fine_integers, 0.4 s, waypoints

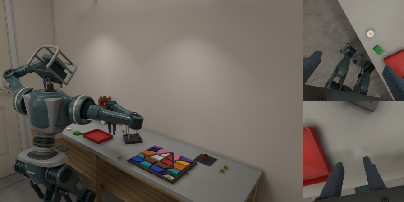R 330 -254 95, -1 -1 -100, -36 -93 1, 35. L 369 287 373, 0 -1 -100, 46 -89 0, 110. Base. Camera -1044 -1010 764, 92 31 -26, 33 -94 4
32991,-25437,9490,30803,-5805,-79,3530,36926,28740,37345,30471,7424,-23,11000,0,0,0

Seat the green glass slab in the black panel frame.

34868,-12864,9428,30955,4895,-124,3530,36921,28752,37347,30464,7422,-28,11000,2,1,1
